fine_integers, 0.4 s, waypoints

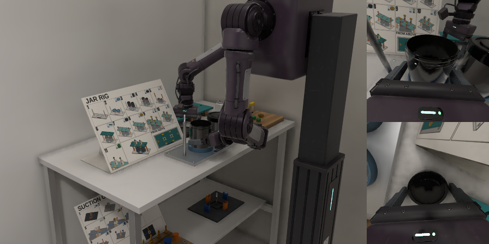R 570 -110 -8, 0 0 -100, 87 50 0, 110. L 396 1 34, 95 1 -31, 1 -100 0, 106. Base. Camera -566 1230 653, 61 -72 -33, -76 -65 0
56952,-11042,-794,-15764,-27158,-27,11000,39605,148,3364,-25373,-43,-18419,10600,0,0,0

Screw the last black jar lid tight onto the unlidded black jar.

56967,-11051,-828,-15767,-27158,-32,8500,39583,117,3374,-25365,-37,-18431,8000,8,10,-2
